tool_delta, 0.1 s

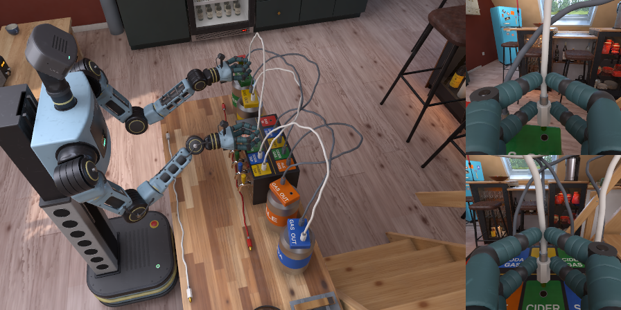R 54 968 893, 98 0 21, 21 -1 -98, 1, tips 18 -9 129, 19 8 129, -19 13 130, -19 -13 130. L 33 931 1245, 92 1 40, 40 1 -92, 2, tips 18 9 129, 19 -9 129, -19 -12 130, -19 14 130. Base. Camera 1206, -2 77 64, 100 3 0

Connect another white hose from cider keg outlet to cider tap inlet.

R489500499500500500499t500522487i500467476m500462474r500538474 L489500498500500500498t500479488i500531479m500534478r500465478
